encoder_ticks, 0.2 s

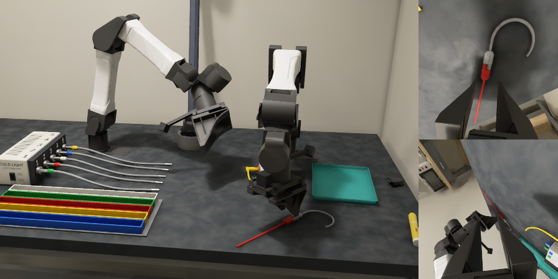R joints 72 12 113 7 132 -40, 321 57 125, 81 31 -50, -55 12 -82, 32. L joints 9 42 65 71 93 -39, 482 269 41, 3 4 -100, 74 67 5, 38. Camera 1440 141 575, -93 -6 -36, -6 100 0
2863,2185,3334,2133,3553,1589,32,2150,2530,2787,2859,3102,1607,38

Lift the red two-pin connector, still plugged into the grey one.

2863,2185,3334,2133,3553,1589,32,2153,2522,2852,2800,3100,1608,38
